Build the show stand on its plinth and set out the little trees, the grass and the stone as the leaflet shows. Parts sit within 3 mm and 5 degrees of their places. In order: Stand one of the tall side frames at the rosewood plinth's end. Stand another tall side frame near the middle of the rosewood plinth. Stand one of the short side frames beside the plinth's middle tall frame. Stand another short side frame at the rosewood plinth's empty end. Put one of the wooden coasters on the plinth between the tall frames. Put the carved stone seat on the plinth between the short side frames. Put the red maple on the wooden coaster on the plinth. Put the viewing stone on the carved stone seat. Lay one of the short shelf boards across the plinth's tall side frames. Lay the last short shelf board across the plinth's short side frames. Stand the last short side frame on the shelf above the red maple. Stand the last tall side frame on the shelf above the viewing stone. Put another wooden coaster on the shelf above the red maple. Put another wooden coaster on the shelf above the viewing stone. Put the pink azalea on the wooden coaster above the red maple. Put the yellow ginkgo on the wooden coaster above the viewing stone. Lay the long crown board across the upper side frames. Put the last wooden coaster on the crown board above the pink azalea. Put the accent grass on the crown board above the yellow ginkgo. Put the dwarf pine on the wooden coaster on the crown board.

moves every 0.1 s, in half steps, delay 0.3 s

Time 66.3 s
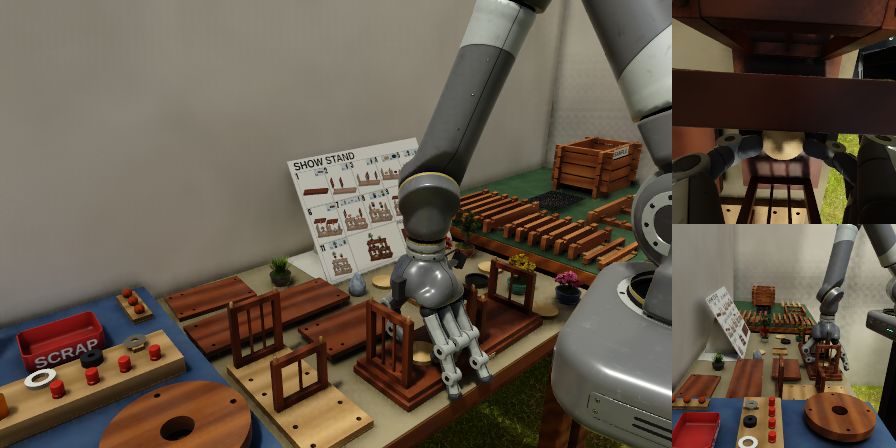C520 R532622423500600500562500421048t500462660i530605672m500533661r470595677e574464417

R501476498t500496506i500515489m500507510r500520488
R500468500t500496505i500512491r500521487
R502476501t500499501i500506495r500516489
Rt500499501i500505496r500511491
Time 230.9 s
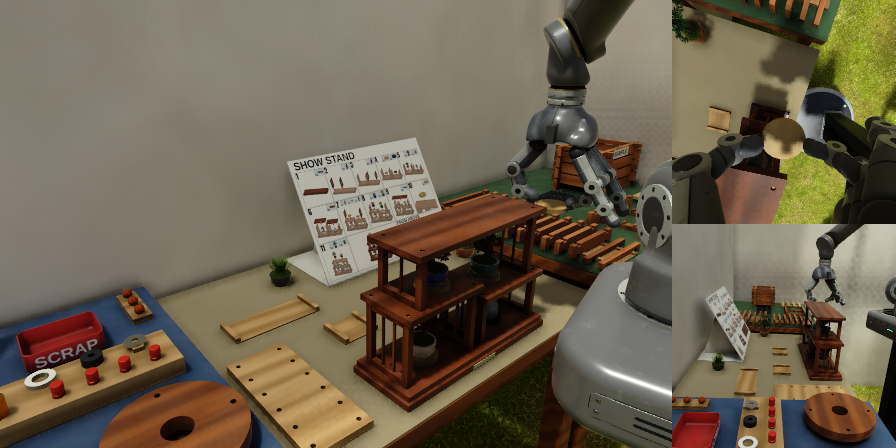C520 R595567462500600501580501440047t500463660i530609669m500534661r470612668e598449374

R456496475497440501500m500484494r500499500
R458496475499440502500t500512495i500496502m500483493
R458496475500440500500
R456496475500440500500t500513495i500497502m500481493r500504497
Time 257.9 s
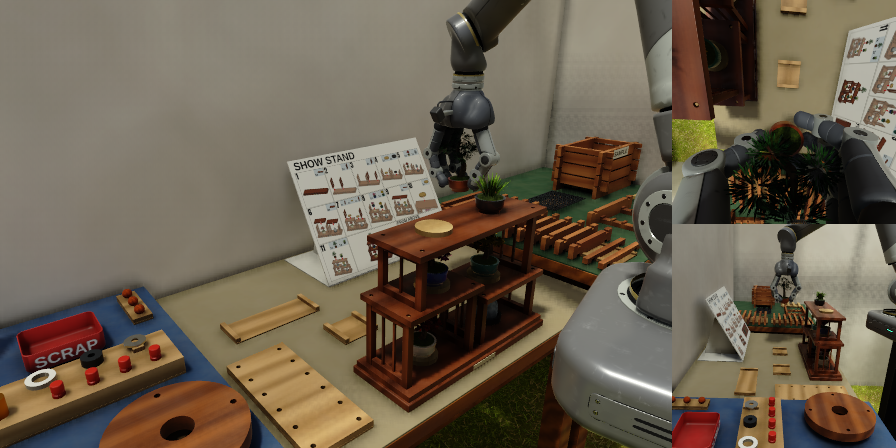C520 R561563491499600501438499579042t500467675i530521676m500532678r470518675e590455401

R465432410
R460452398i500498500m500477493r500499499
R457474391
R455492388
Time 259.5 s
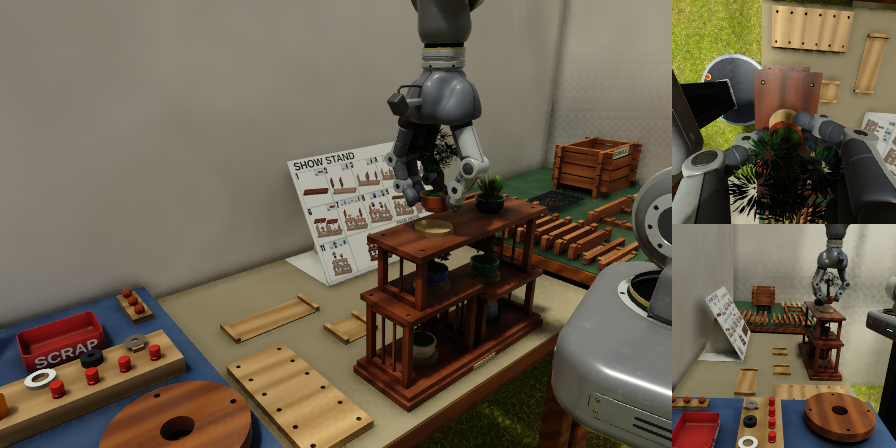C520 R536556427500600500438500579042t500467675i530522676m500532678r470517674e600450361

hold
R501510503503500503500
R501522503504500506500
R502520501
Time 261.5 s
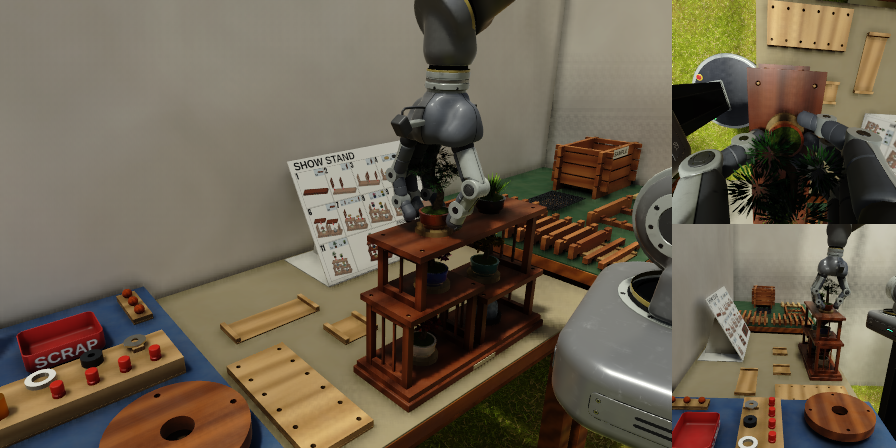C520 R536562427497600503438496579051t500462675i530528677m500537679r470523675e600450360

Rt500478500i500523500m500521500r500527501
Rt500490500i500513500r500517500
hold
Rr500504499
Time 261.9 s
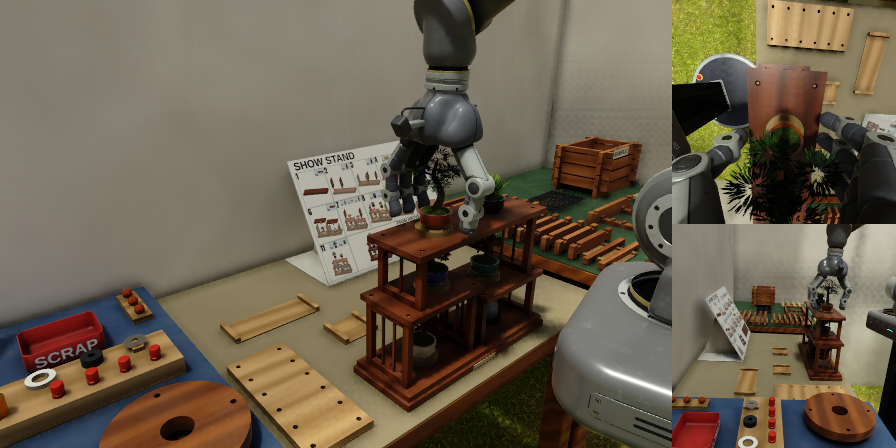C520 R536562427497600503438496579107t500432676i530562678m500562679r470559679e600450361

hold
hold
hold
hold
hold
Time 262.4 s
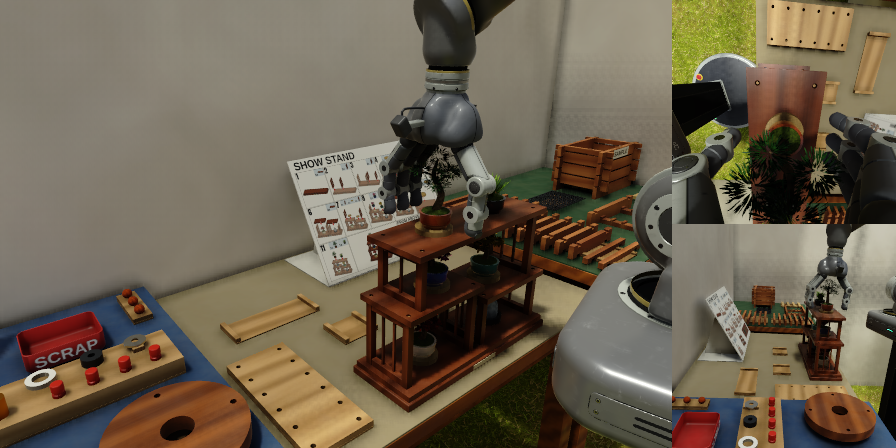C520 R536562427497600503438496579115t500429676i530568678m500568678r470568678e600450361

hold
hold
R500498500
hold
hold
hold
R500498500
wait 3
R500498500
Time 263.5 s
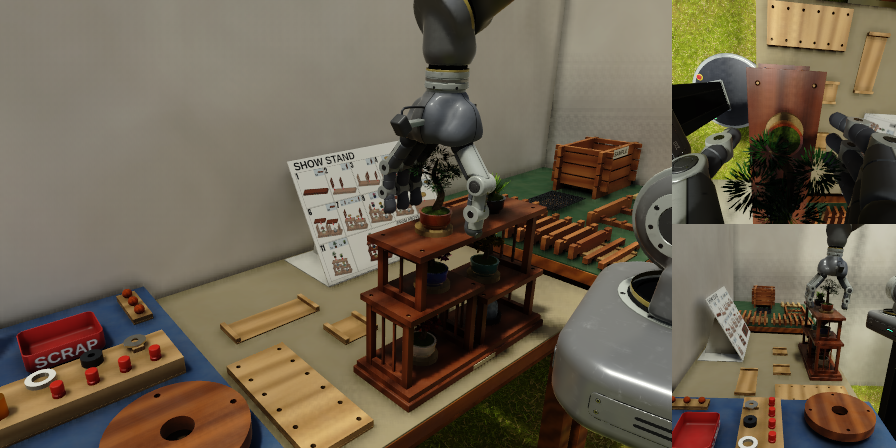C520 R536561427497600503438496579115t500429676i530568678m500568678r470568678e600450361

hold
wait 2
R500492500
R500478500
R497458497
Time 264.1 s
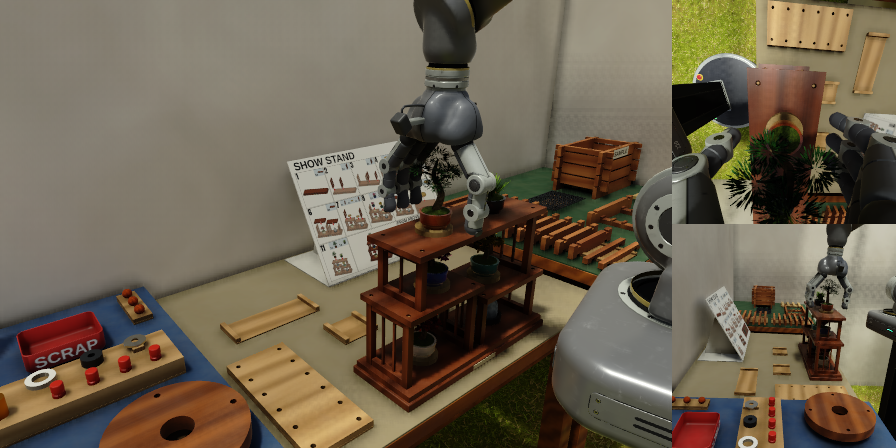C520 R536561427497600503438496579115t500429676i530568678m500568678r470568678e600450360

R491440490
R479430482
R468428475
R456432468
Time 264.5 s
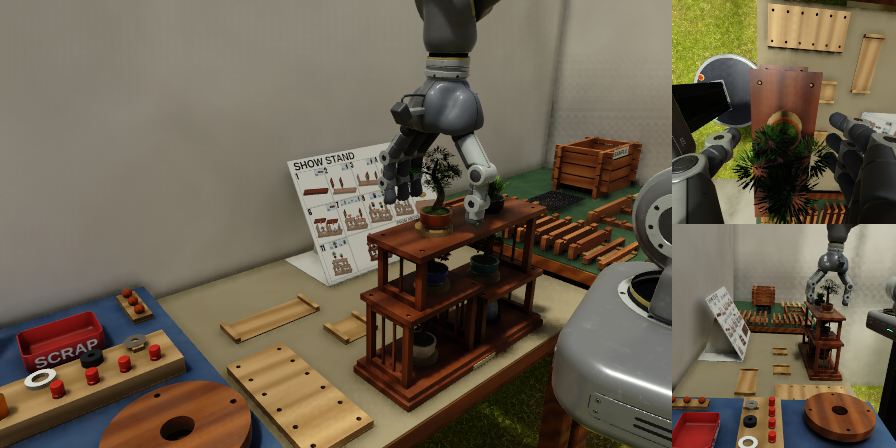C520 R536554426497600503438496579116t500429676i530568678m500568678r470568678e602450357

R448440461
R439452454
R436464451
R442476453
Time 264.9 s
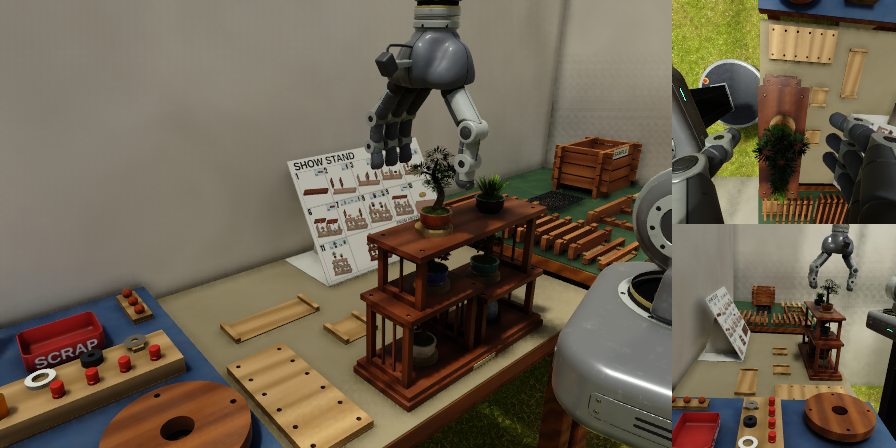C520 R528539420497600503438496579116t500429676i530568678m500568678r470568678e603451355

R452486461
R467492474
R480496485
R490500492
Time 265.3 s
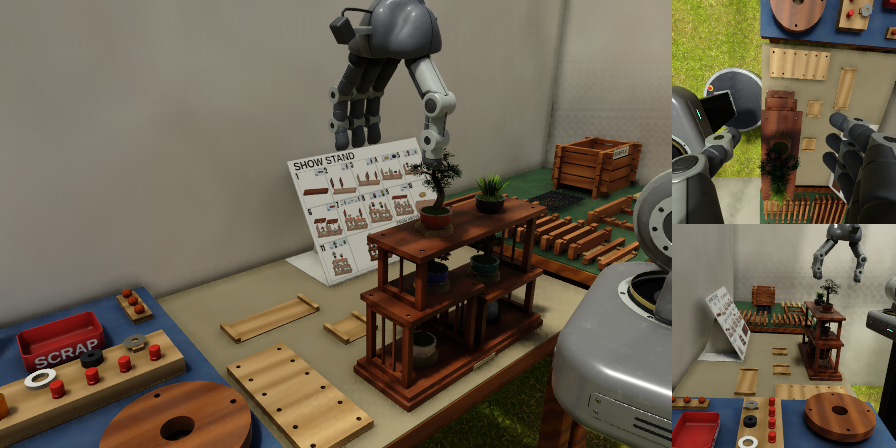C520 R515531410498600503438496579116t500429676i530568678m500568678r470568678e601450359

R497500497
hold
hold
hold
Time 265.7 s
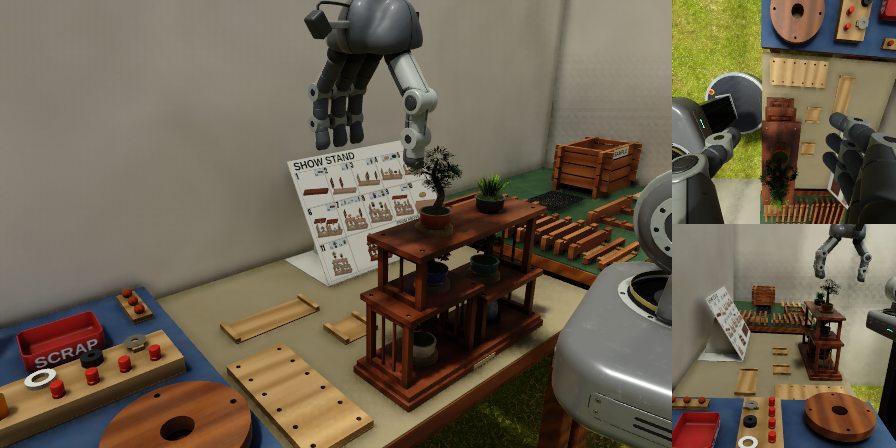C520 R511531407497600503438496579116t500429676i530568678m500568678r470568678e600450360

hold
hold
R500500500
hold
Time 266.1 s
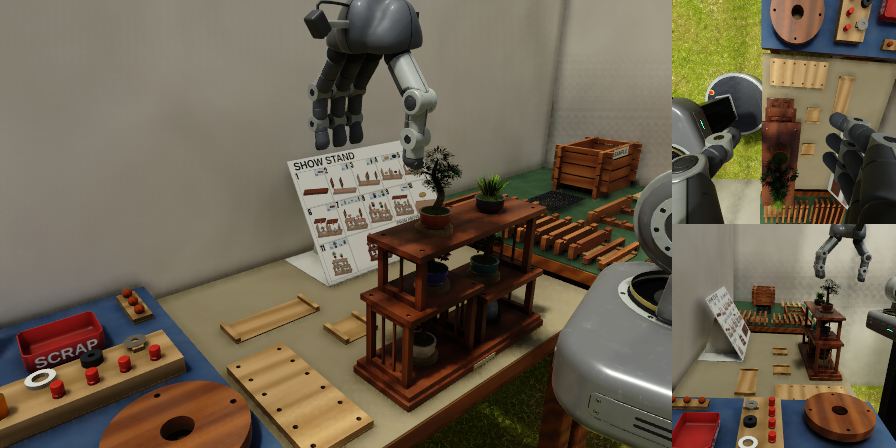C520 R511531407497600503438496579116t500429676i530568678m500568678r470568678e600450360

hold
hold
hold
hold
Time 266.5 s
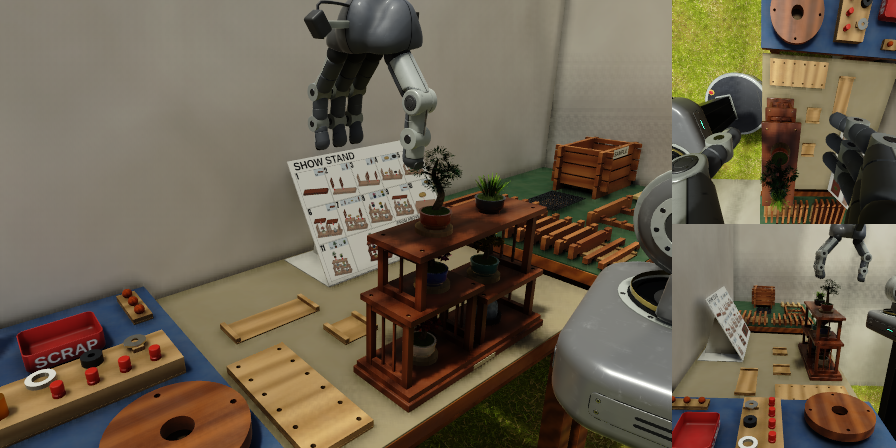C520 R511531407497600503438496579116t500429676i530568678m500568678r470568678e600450360

done
